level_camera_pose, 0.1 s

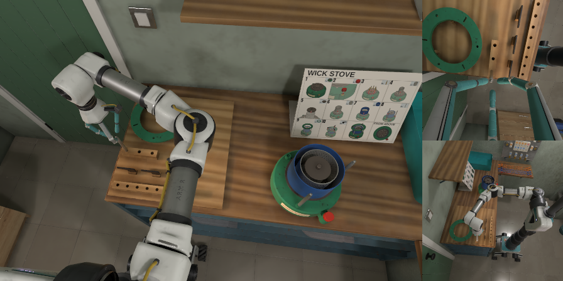R -394 844 453, 0 100 0, -51 0 -86, 26, tips 0 -19 199, 16 10 199, -17 10 199. Base. Camera 1893, -4 89 45, 100 4 0
R401711363500600500449500414026t500500500i500500500m500500500 B500500500

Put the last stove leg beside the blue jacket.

R401712363500600500449500414026m501499500
